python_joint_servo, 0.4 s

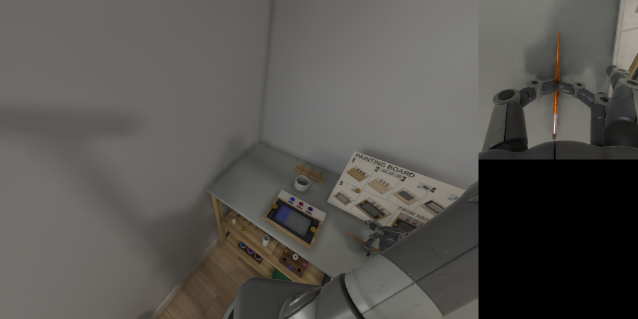R joints 57 34 -2 118 33 37 -72, 385 -363 24, 31 14 -94, 81 -56 18, 1, tips 0 -15 159, 30 95 176, 0 9 161, -30 95 176. Torso joints 733. Base. Camera 23 165 808, 73 9 -68, 12 -99 0
arm.servo_j([0.999, 0.601, -0.038, 2.065, 0.569, 0.645, -1.264])
arm.gripper.move(0.001)
arm.move_thumb(0.000, -0.015, 0.159)
arm.move_index(0.030, 0.095, 0.176)
arm.move_middle(0.000, 0.009, 0.161)
arm.move_ring(-0.030, 0.095, 0.176)
torso.move(0.733)
base.move(0.000, 0.000, 0.000)

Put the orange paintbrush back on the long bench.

arm.servo_j([1.015, 0.632, -0.020, 2.064, 0.602, 0.609, -1.284])
arm.gripper.move(0.000)
arm.move_thumb(0.000, -0.009, 0.155)
arm.move_middle(0.000, 0.000, 0.155)
base.move(0.000, 0.000, 0.001)
